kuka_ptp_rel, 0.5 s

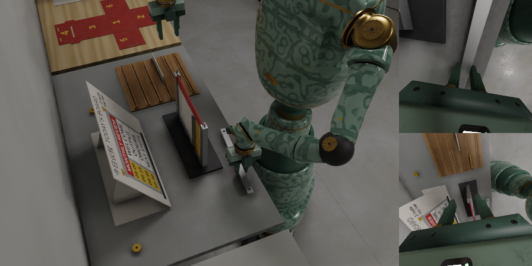R joints 102 64 -92 121 -121 114 -59, 386 -285 353, 0 0 -100, -98 21 0, 46. L joints 57 31 -98 97 77 -82 -8, 358 134 21, 0 1 -100, -96 28 0, 22. Torso joints 425. Base. Camera 903 705 1155, -35 -54 -77, -84 55 0

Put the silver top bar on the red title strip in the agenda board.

R: PTP_REL {A1 -0.01, A2 -0.02, A3 -0.01, A4 -0.05, A5 0.00, A6 -0.01, A7 -0.03}
L: PTP_REL {A1 15.22, A2 5.43, A3 2.40, A4 18.32, A5 18.63, A6 -15.01, A7 13.70}
L: GRIP(0.0)
